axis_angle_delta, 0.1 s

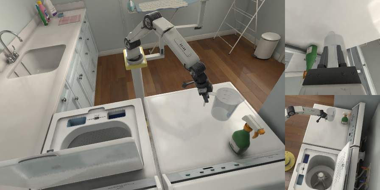R 638 323 124, 20 32 -93, -85 53 0, 22. Camera 1185 -43 773, -71 4 -70, 15 98 -10

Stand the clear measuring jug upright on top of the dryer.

position: 0.7 2.5 -1.8; rotation: 0.79 -0.55 -0.26 2.4; gripper: 0.0
